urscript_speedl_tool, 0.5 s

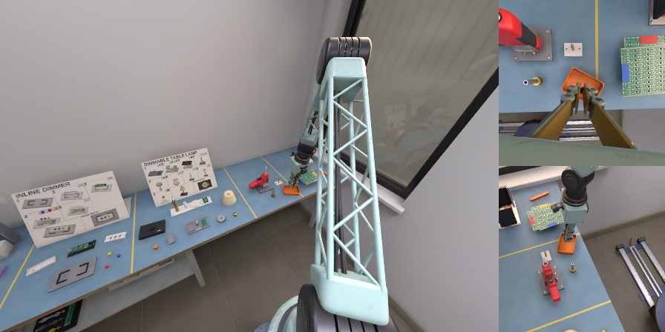R 300 788 858, -5 99 15, 95 0 31, 7. Camera 866, 0 59 81, 100 0 0

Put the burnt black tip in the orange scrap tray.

speedl(in_tool([-0.011, 0.000, 0.064, 0.00, -0.09, 0.00]), a=5)
rq_move(255)
